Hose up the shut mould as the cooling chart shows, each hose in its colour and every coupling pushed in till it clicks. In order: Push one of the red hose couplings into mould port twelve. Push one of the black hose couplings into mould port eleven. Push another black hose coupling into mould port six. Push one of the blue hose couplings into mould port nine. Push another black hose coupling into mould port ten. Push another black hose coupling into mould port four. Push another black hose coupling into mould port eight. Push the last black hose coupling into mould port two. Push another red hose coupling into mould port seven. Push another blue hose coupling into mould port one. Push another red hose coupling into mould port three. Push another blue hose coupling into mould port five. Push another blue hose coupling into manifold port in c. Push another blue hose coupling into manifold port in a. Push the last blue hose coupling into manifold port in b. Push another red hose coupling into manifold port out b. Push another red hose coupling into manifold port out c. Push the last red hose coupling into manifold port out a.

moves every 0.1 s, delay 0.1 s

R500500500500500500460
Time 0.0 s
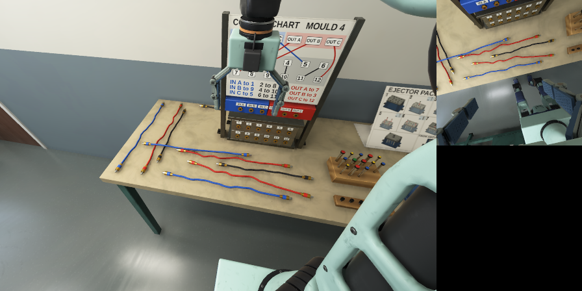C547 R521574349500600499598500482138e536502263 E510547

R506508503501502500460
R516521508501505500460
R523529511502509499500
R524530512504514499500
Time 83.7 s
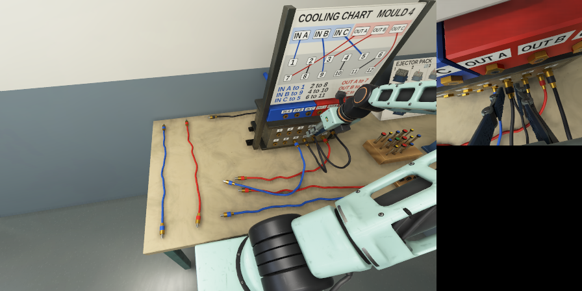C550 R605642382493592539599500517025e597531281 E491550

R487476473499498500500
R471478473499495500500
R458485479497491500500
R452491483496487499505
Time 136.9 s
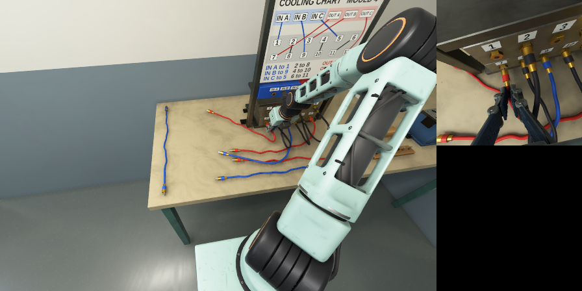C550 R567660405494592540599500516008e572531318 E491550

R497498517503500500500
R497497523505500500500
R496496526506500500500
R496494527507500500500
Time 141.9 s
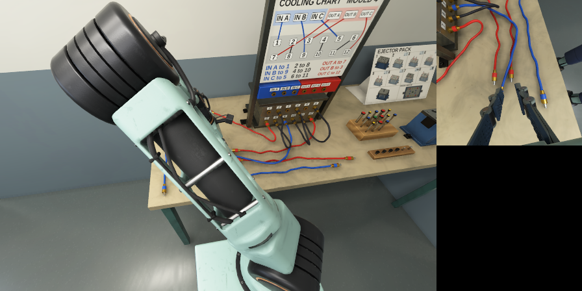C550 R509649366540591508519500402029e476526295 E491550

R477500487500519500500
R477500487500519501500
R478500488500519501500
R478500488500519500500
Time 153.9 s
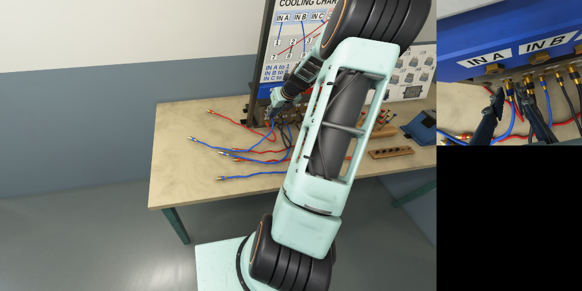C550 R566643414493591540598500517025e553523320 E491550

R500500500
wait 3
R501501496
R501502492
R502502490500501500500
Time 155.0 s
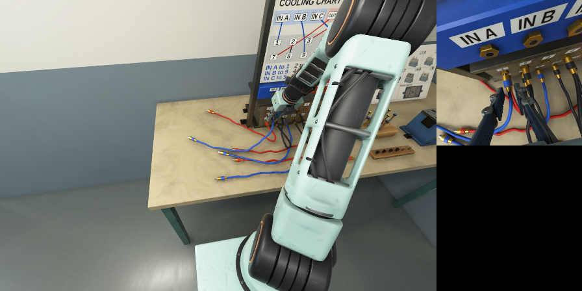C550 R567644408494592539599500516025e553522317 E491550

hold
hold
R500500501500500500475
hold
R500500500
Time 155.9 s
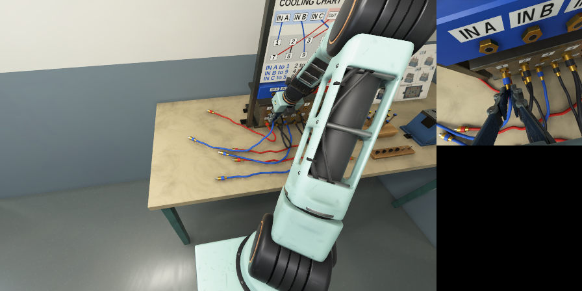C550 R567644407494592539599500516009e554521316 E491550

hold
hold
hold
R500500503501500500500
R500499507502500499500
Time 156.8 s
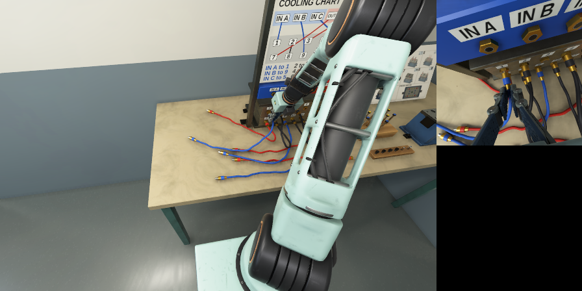C550 R567644409494592540599500516009e553522318 E491550

R499496524
R499496525
R499496523506500499500
R499496522
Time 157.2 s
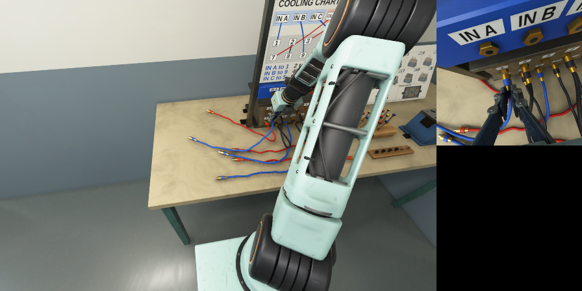C550 R567644410494592539599499516009e553522320 E491550

R499497516504501500500
R499498510502501501500
R499500504501501501500
R499500500500500500500
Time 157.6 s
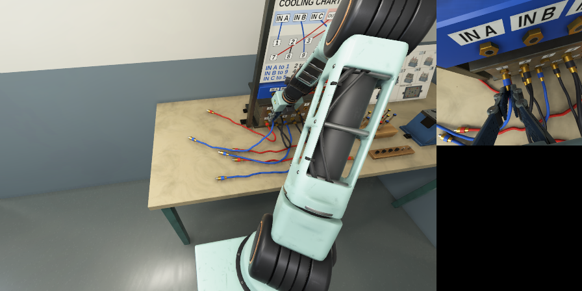C550 R567644409494592539599500516009e553522318 E491550

R499500499500500500500
hold
hold
R499500503501500500500
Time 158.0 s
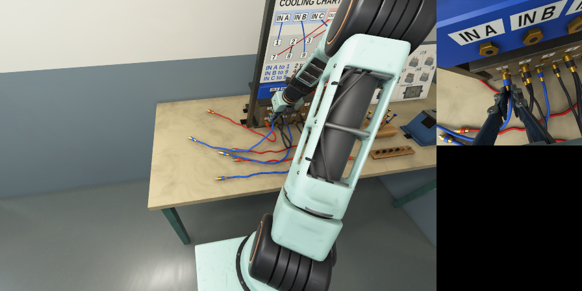C550 R567644408494592539599500515009e553521317 E491550

R499499506502500500500
R499498510
R499498514503500499500
R499497518504500499500
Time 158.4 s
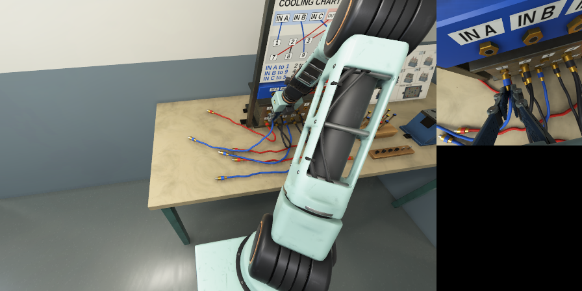C550 R566644409494592539599500515009e553522318 E491550

R499497521505500499500
R499496523
R499496524506500499500
R499496524
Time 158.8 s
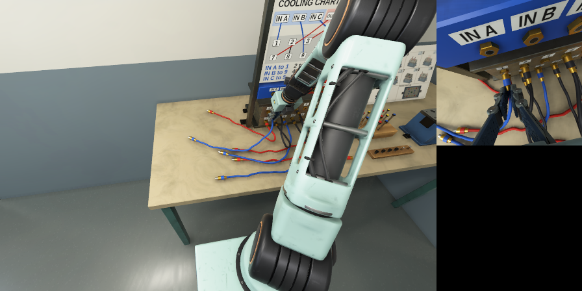C550 R566644411494592540599499516009e553522319 E491550

R499496521
hold
hold
R499497515504501500500
R499499509502501501500
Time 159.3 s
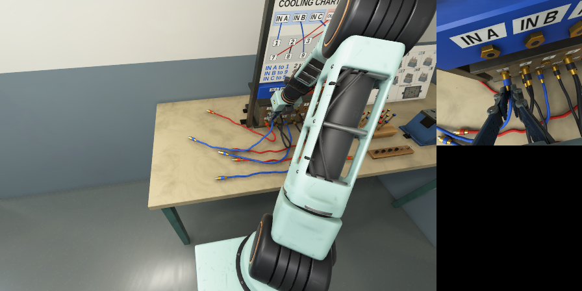C550 R566644411494592540599499516009e553522319 E491550

R499500503500500501500
R500501499499500501500
R499501498
hold
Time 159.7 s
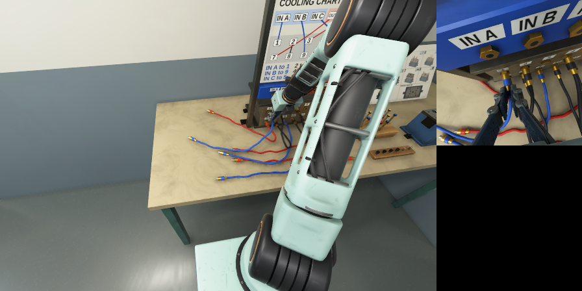C550 R567644409494592539599500516009e553522317 E491550

hold
R500500500500500500500
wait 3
R500500499500500500516
hold
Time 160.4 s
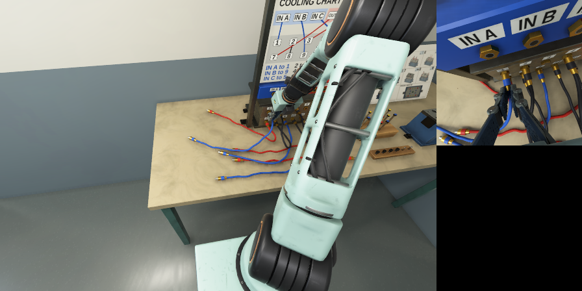C550 R566644409494592540599500515009e553522317 E491550

hold
hold
R502495496
R505485485499500500500
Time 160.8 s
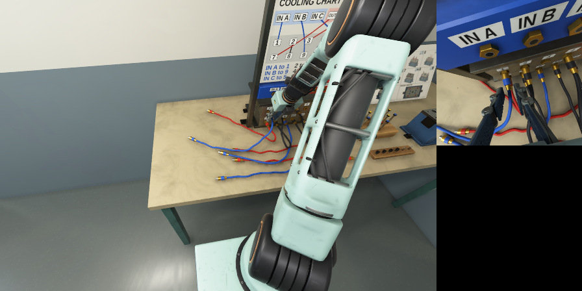C550 R567644409494592540599500515025e553522317 E491550

R512477475499502500500
R525478473500507500500
R534484476500512500500
R534490481500516500500
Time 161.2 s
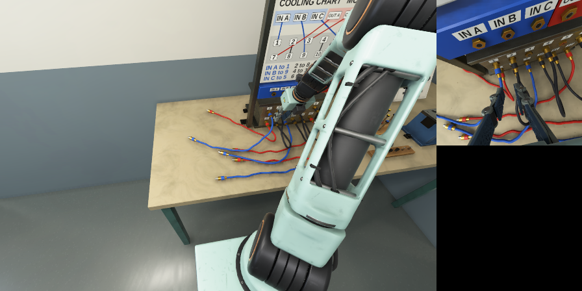C550 R574635399497592540600500508025e553515309 E491550

R531494486500519500505
R530496488500519500500
R531498489500519500500
R531499489500519500500
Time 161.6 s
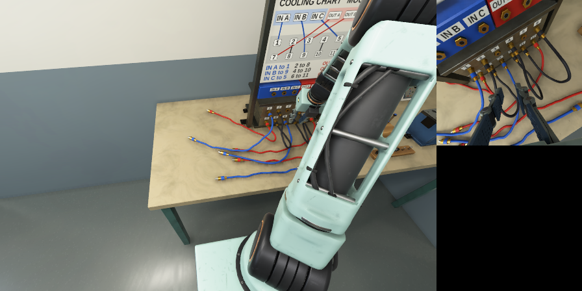C550 R588632392507592540598501481030e551513304 E491550

R531500489500519500500
R531502489500519500500
R531503489500519499500
R530504489500519499500
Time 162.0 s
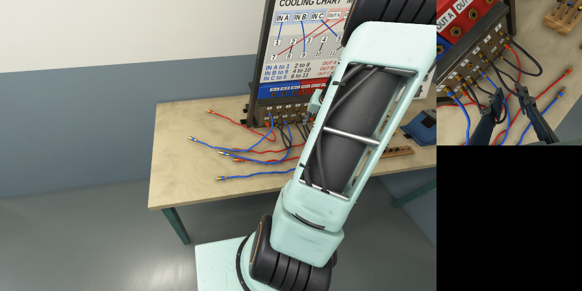C550 R602633387518592536589501454030e549513306 E491550

R530505489500519499500
R530506489500519500500
R531507489500519500500
R530508489500519499500
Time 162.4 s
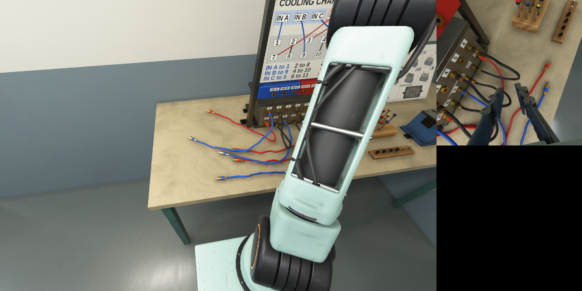C550 R615635382528591530571501430030e548516311 E491550

R529510489500519499500
R529511490500519500500
R529511489500519500500
R528512489500519499500
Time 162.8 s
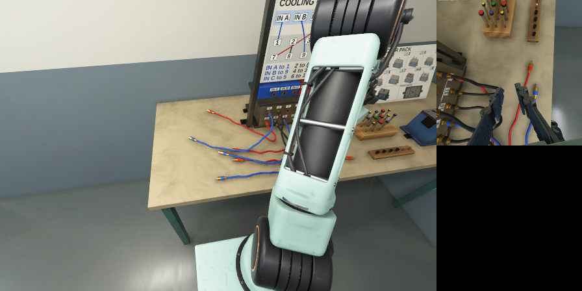C550 R628639378535592520548501413030e548521319 E491550

R528513489500519499500
R528514490500518499500
R528515490500518499500
R528517489500518500500
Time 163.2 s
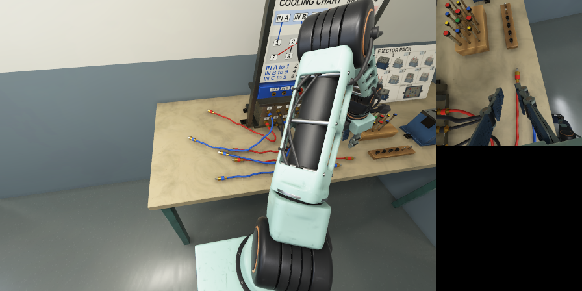C550 R640645373540591509522500402030e549531328 E491550

R527521490500516500500
R520525492500511499500
R511523496500505499500
R504513498
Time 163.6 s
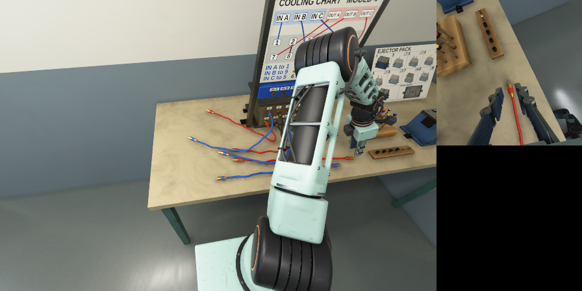C550 R650655369541591501501500400030e554542335 E491550

hold
hold
hold
hold
hold
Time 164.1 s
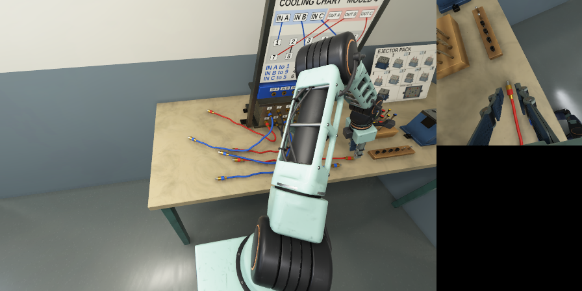C550 R651656369542591501501500400030e555544337 E491550

R500499501
hold
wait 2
R499514502
R498527503
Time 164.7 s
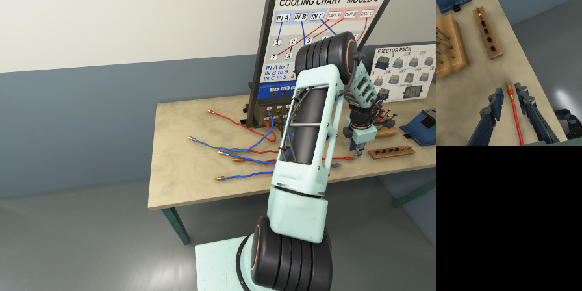C550 R651656369542591501501500400030e555544337 E491550

R499527502
R500519501
R499510500
hold
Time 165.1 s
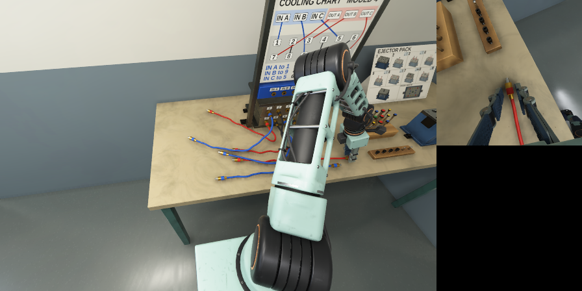C550 R650666370542591501501500400030e557550339 E491550

R500500500500500501500
R500500500500500501470
hold
R500501500
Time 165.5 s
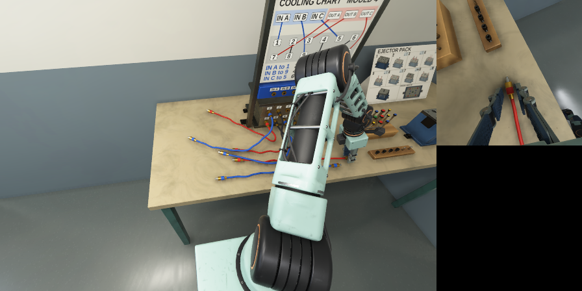C550 R650667370541591501501500400029e558551339 E491550

hold
hold
hold
hold
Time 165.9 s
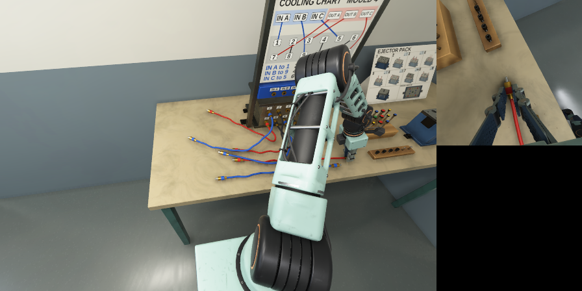C550 R650667370541591501501500400015e558551339 E491550

hold
hold
hold
R499484500
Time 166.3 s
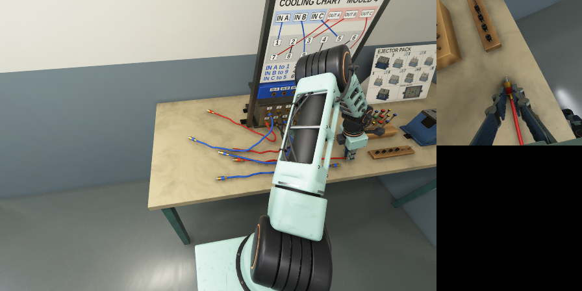C550 R650667370541591501501500400015e558551339 E491550

R497467501500498500500
R491460505500491500500
R484466508500485500500
R482474510500482500500
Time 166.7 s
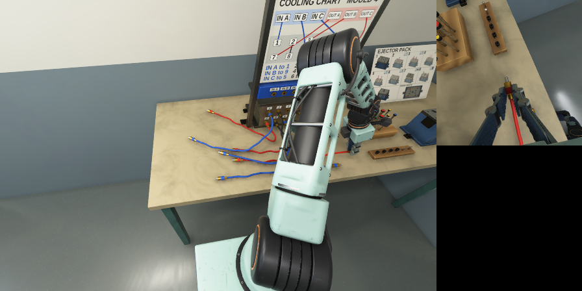C550 R647654371541591505511500401015e555543336 E491550

R482479510500481500500
R481482510499481500500
R480484511499481500500
R479486511500481501500
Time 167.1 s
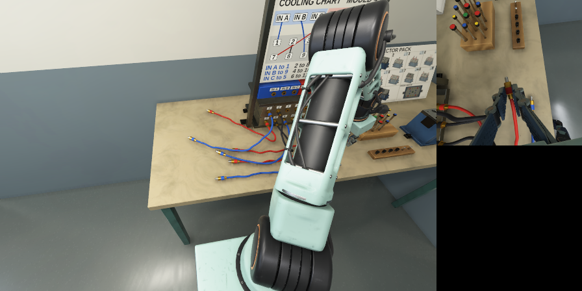C550 R639645376538591516538500408015e553530327 E491550

R479486511500481501500
R478487511500481500500
R477489512500481500500
R477490512500481501500
